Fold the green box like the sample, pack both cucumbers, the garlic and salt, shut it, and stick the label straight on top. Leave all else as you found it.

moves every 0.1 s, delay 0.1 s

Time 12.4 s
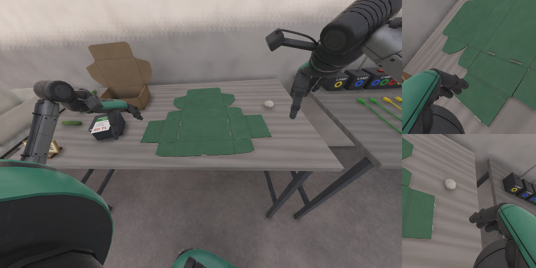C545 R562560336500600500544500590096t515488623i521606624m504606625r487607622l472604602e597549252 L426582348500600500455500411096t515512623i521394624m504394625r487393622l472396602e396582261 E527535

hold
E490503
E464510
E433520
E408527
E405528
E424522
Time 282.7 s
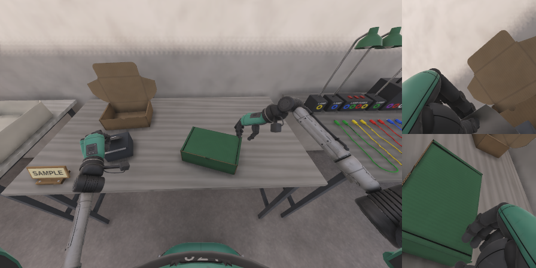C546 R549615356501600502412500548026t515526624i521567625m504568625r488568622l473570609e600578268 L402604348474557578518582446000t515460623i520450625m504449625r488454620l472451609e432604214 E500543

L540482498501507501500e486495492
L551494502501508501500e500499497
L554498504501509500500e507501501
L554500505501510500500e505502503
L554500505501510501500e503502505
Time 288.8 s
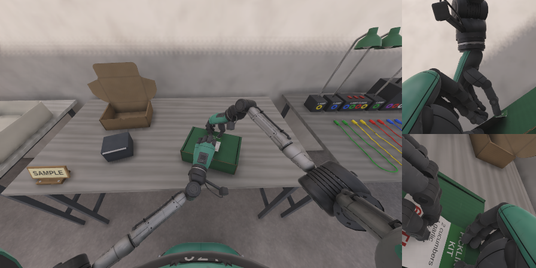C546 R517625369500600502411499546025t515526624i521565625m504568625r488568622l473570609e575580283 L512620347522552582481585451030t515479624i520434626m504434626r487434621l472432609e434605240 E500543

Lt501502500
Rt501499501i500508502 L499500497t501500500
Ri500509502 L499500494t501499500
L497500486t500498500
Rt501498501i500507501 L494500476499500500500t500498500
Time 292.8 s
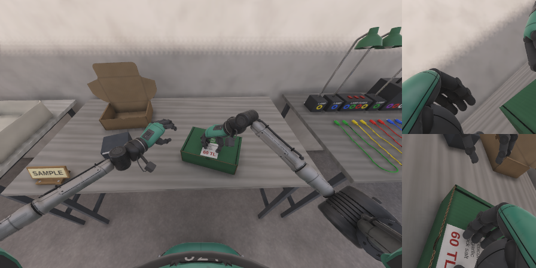C546 R514619344500600500412500547051t515515624i521579626m504583627r488580622l473582610e588586270 L468611355538570560462571441049t515485625i521421626m504421626r488421622l473418610e392580246 E500543

R543483482t500482500i500518500m500514499r500517500l500513497 Lt500518499i500483499m500483499r500483500l500485496
R546486482t500482500i500517500m500513499r500517500l500512495 Lt500518499i500483499m500483499r500482500l500487495
R547488481t500484498i500512499m500513499r500515500l500512495 Lt501517498i500485498m500484500r500486500l500489495
R547489482i500508498r500510499l499509496 Lr500491499
R547489481t500496499 Lr500495499l499494497
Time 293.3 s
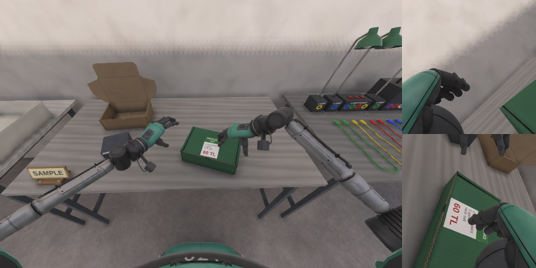C546 R540611335500600502412499547096t515489623i521601626m504605625r488606622l472603603e606580257 L468611356538570560462571441096t515512623i521395624m504395625r488396622l472398603e392580246 E500543

R547489482l499502499 Li500498500
R547489481499499499500 Lr500498500
R546489482
R533491487
R515496494
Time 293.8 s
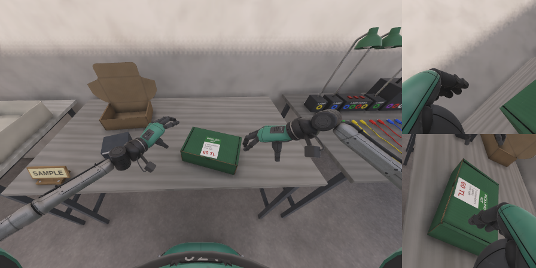C546 R560606327501600502411500546096t515488623i521602625m504606625r488607621l472604603e620568243 L468611356538570560462571441096t515513623i521394624m504394625r488393621l472395602e392580246 E500543

hold
hold
hold
hold
hold
R500499500 L501499499
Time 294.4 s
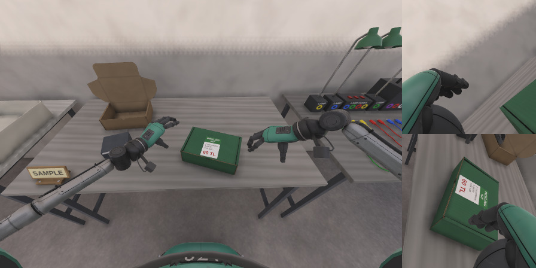C546 R560606327501600502411500546096t515488623i521602625m504606625r488607621l472604603e620568243 L468611356538570560462571441096t515513623i521394624m504394625r488393621l472395602e392580246 E500543

hold
hold
L500499500
hold
hold
R481505506499500501500t500504501i500498500m500495500r500495500l500497502
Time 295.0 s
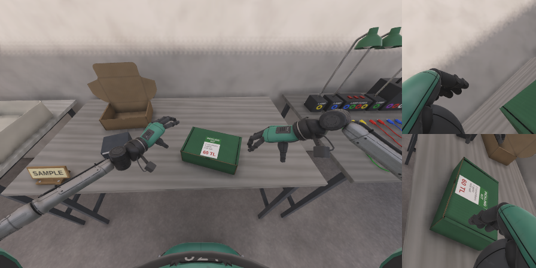C546 R560606327501600501411500547096t515488623i521602625m504606625r488607621l472604603e620568243 L468611355538570560462571441096t515513623i521394624m504394625r488393621l472395602e391579246 E500543

R461509512498500502500t500509501i500493500m500489500r500489500l501493504
R449512517497500502500t500513501i500491499m500487500r500487500l501491504
R450512517497501501500t500513501i500493499m500487501r500487500l501491504
R450512517498501501500t500512500i500492499m500487500r500487500l500493503
R451511516498500502500t500512500i500488500m500488500r500487500l500491502
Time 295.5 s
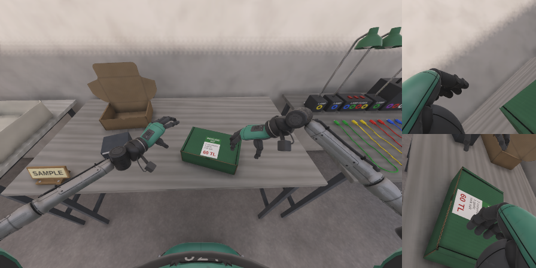C546 R538612334499600496412501547070t515504625i521590625m504588625r488588621l473593608e606579258 L468611355538570560462571441096t515513623i521394624m504394625r488393621l472395602e392579246 E500543

R451511516498500502500t500511500i500488500m500488500r500488500l500490501
R451512516498500502500t500511500i500488500m500488500r500488500l500488500
R456514514498500502500t500510500i500488500m500488500r500488500l500489500
R463517512t500509500i500489500m500495500r500495500l500488500
R473519509t500508500i500495500m500495500r500496500l500495500
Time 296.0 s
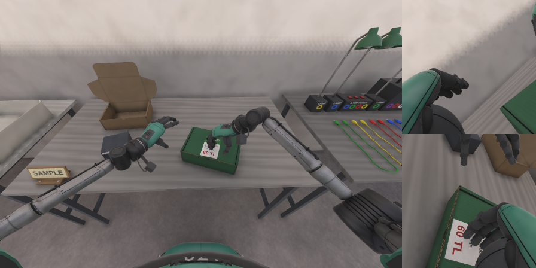C546 R515618341496600492411501546035t515521625i521570625m504570625r488570621l473574609e589585270 L468611355538570560462571441096t515513623i521394624m504394625r488393621l472395602e392579246 E500543

R481519506t500503500i500497500r500498500l500496500
R490517503m500499500
R496515502t500507498i500495499m500498499
R500510500t500502500i500499500m500499500
Ri500501500m500500501
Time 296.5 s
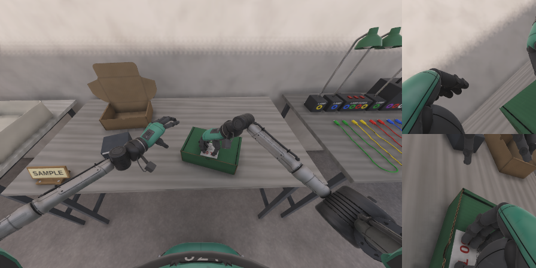C546 R509626343496600493411499546023t515528624i521565625m504566624r488568621l473570609e584587271 L468611355538570560462571441096t515513623i521394624m504394625r488393621l472395602e392579246 E500543

Rm500502502
hold
Rt500498500
Rt500497500m500503502 L500500500
hold
R502500499
R502492500t500498501m500504503
R505488508t500500501
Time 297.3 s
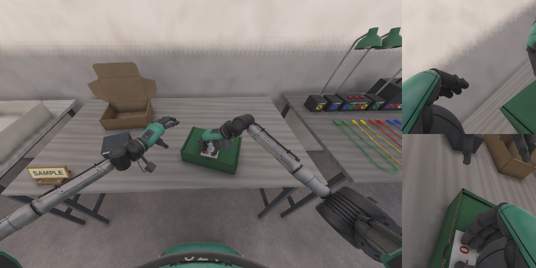C546 R509625343496600493411499546027t515525624i521567625m504567625r488568621l473570609e584587271 L468611355538570560462571441096t515513623i521394624m504394625r488393621l472395602e392579246 E500543

R509489523t500501500m500501500
R509497527m500498498
R506506519
R503511508
R502511502
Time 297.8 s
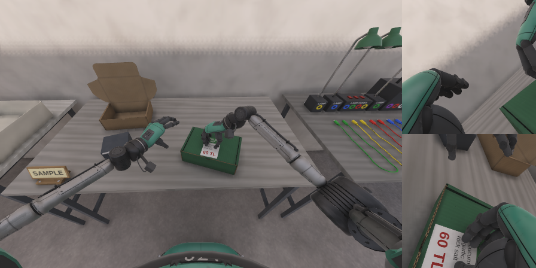C546 R512624351496600492411500546027t515526624i521567625m504568625r488568621l473570609e582584276 L468611355538570560462571441096t515513623i521394624m504394625r488393621l472395602e392579246 E500543

R500508500
hold
R501501499m500501501
R501493500m500501502
R503489508
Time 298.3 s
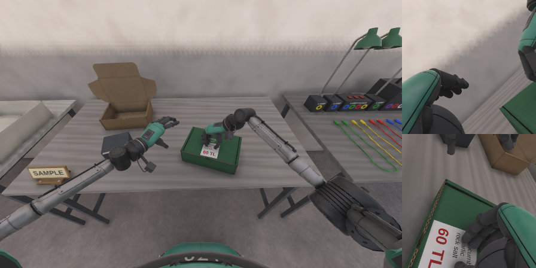C546 R512625352496600493411500546027t515526624i521567625m504567625r488568621l473570609e582585276 L468611355538570560462571441096t515513623i521394624m504394625r488393621l472395602e392580246 E500543

R507489523
R509497527m500500499
R506506519
R503512508
R501511502
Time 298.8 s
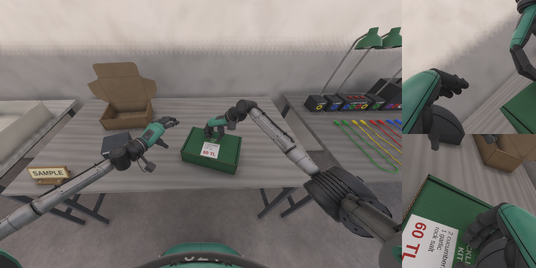C546 R515624360496600492411500546027t515526624i521567625m504568625r488568621l473570609e578581281 L468611355538570560462571441096t515513623i521394624m504394625r488393621l472395602e392579246 E500543

R501507500
R501506499m500501501
Rm500501502
R501506499499501500500
Rt500501500
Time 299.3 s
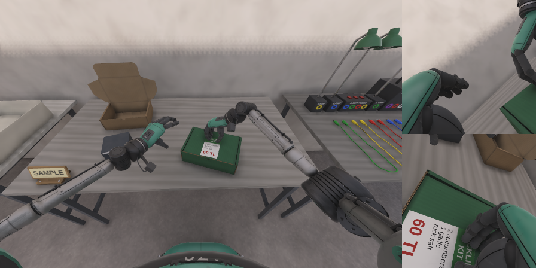C546 R515625361496600493411499546026t515526624i521567625m504566624r488568621l473570609e577581281 L468611355538570560462571441096t515513623i521394624m504394625r488393621l472395602e392580246 E500543

hold
hold
R506490495503500497500t500495500i500506500m499509502r500506500l500506500
R513476490507500495500t501487500i500512500m499515502r500512500l500511500
R525470483507500496500t500483500i500516500m500519500r500516500l500516500
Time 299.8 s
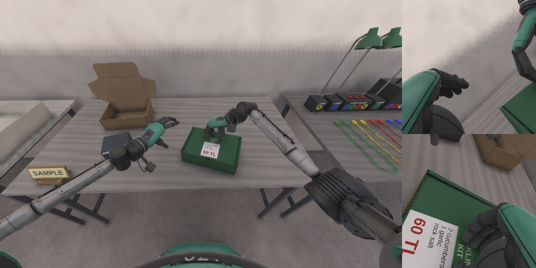C546 R517621359499600498412500547038t515521624i521573625m504575626r488574621l473576609e582581278 L468611355538570560462571441096t515513623i521394624m504394625r488393621l472395602e392579246 E500543

R535477476504500497500t500482500i500517500m500517499r500515500l500516499
R542484473t500483500i500517500m501515499r500516500l500514497
R544487473t500483500i500517500m500515499r500514500l500513495
R545489473t500484498i500513499m500515499r500517500l499512494
R544489473t500490498m500511500
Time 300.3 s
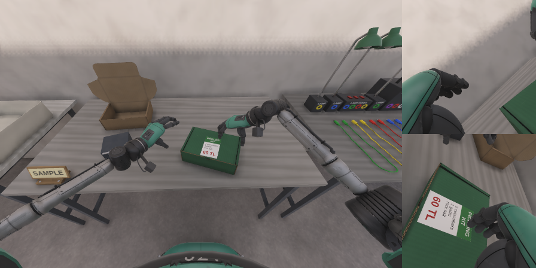C546 R537612347501600502412500547094t515492624i521601625m504601625r488600622l473600605e600580266 L468611355538570560462571441096t515513623i521394624m504394625r488393621l472395602e391579246 E500543

R544489472499499500500i500505499m500505500
R544488472r500502500
R545489473
R542489475
R527493483e519480480
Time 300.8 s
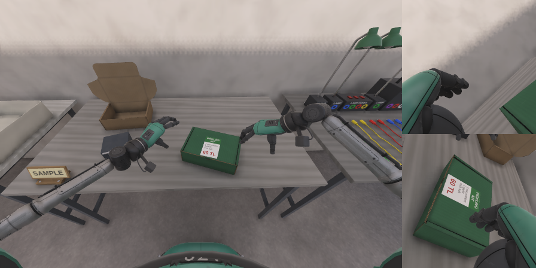C546 R559607334501600502412500547096t515488623i521606624m504606625r488607622l472601604e616571249 L468611355538570560462571441096t515513623i521394624m504394625r488393621l472395602e391579246 E500543

hold
hold
hold
hold
hold
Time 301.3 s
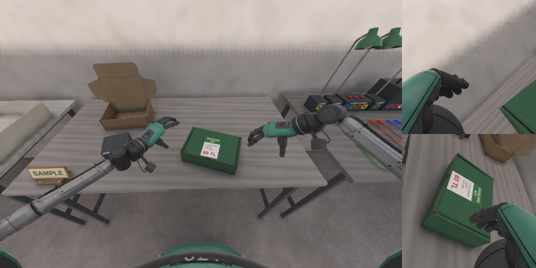C546 R562606332501600502412500547096t515488623i521606624m504606625r488607622l472601604e619569247 L468611355538570560462571441096t515513623i521394624m504394625r488393621l472395602e392580246 E500543

hold
hold
hold
hold
hold
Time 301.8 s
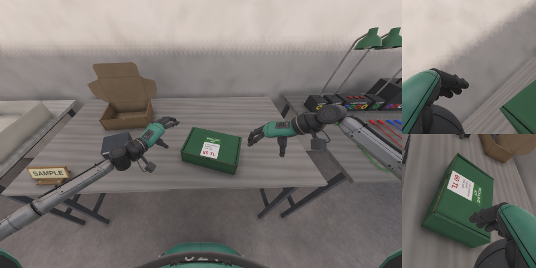C546 R562606332501600502412500547096t515488623i521606624m504606625r488607622l472601604e619569247 L468611355538570560462571441096t515513623i521394624m504394625r488393621l472395602e392580246 E500543

hold
hold
hold
hold
hold
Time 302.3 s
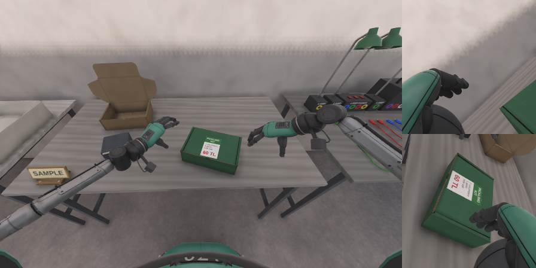C546 R562606332501600502412500547096t515488623i521606624m504606625r488607622l472601604e618569247 L468611355538570560462571441096t515513623i521394624m504394625r488393621l472395602e392580246 E500543

done
